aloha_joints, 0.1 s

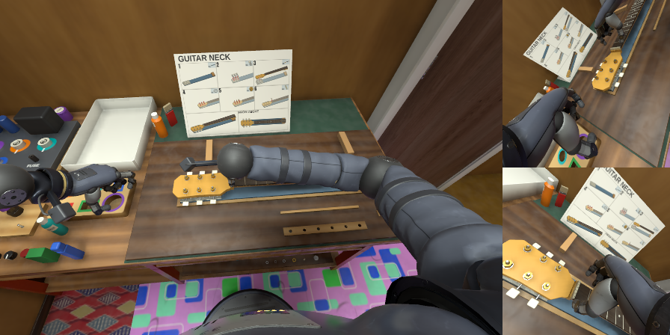R joints 54 21 -76 110 21 -96 81, 493 -13 957, 0 0 -100, 100 -8 0, 36, tips 19 13 125, 15 84 126, 6 43 75, -10 40 66, -21 39 60. L joints 71 82 -90 123 74 -39 5, 436 282 995, 0 0 -100, -77 64 0, 36, tips 15 -12 112, 15 -82 113, 6 -44 74, -10 -40 66, -21 -39 59. Torso joints 788. Base. Head -9 54. Camera 122 -11 1492, 58 -9 -81, -16 -99 0
[1.235, 1.433, -1.564, 2.153, 1.293, -0.682, 0.086, 0.38, 0.015, -0.012, 0.112, 0.015, -0.082, 0.113, 0.006, -0.044, 0.074, -0.010, -0.040, 0.066, -0.021, -0.039, 0.059, 0.938, 0.358, -1.331, 1.914, 0.359, -1.671, 1.417, 0.37, 0.019, 0.013, 0.125, 0.015, 0.084, 0.126, 0.006, 0.043, 0.075, -0.010, 0.040, 0.066, -0.021, 0.039, 0.060, 0.788, 0.000, 0.000, 0.000, -0.157, 0.943]

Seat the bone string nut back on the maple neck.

[1.235, 1.433, -1.564, 2.152, 1.293, -0.682, 0.086, 0.38, 0.015, -0.012, 0.112, 0.015, -0.083, 0.113, 0.006, -0.044, 0.074, -0.010, -0.040, 0.066, -0.021, -0.039, 0.059, 0.938, 0.358, -1.332, 1.914, 0.359, -1.671, 1.417, 0.31, 0.070, 0.066, 0.102, 0.022, 0.129, 0.109, 0.003, 0.099, 0.121, -0.014, 0.070, 0.111, -0.025, 0.050, 0.088, 0.788, 0.000, 0.000, 0.001, -0.156, 0.943]
